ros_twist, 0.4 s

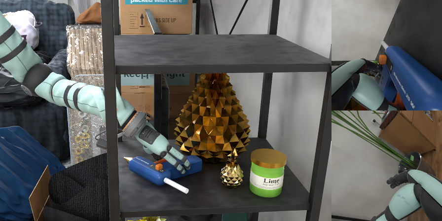R 497 -98 915, 39 92 7, 84 -33 -43, 81, tips 13 -10 103, 18 89 104, 3 90 105. L 547 469 692, 13 58 -80, -99 12 -7, 68, tips 13 0 104, 18 -79 105, 3 -82 105. Camera 1081 -195 1125, -60 72 -33, 77 64 1

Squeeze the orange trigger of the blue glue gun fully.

right_twist: {linear: {x: 0.000, y: 0.000, z: 0.000}, angular: {x: 0.00, y: 0.00, z: 0.00}}
right_gripper: {position: 0.081}
right_thumb: {thumb_x: 0.000, thumb_y: 0.000, thumb_z: 0.000}
right_index: {index_x: 0.000, index_y: 0.000, index_z: 0.000}
right_middle: {middle_x: 0.000, middle_y: 0.000, middle_z: 0.000}
left_twist: {linear: {x: 0.000, y: 0.000, z: 0.000}, angular: {x: 0.00, y: 0.00, z: 0.00}}
left_gripper: {position: 0.039}
left_thumb: {thumb_x: 0.005, thumb_y: -0.064, thumb_z: -0.019}
left_index: {index_x: -0.001, index_y: 0.053, index_z: -0.010}
left_middle: {middle_x: -0.001, middle_y: 0.033, middle_z: -0.004}
